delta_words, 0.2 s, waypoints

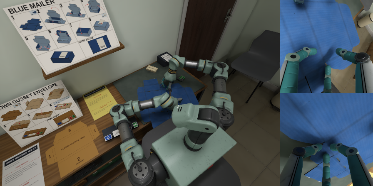R 166 833 738, -19 97 -13, -81 -24 -54, 23, tips 0 -21 147, 17 9 147, -16 9 147. L 205 824 553, 43 81 40, 79 -55 26, 57, tips 0 36 146, 31 -18 146, -34 -14 147. Base. Camera 862, -5 77 64, 100 6 0

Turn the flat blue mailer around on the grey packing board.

R left 52 down 3 away 5 tipaway 0 open 1t500499501i500501501m500500500 L left 5 away 14 tipaway 0 open 1t500500500i500500500m500498500 B500500500
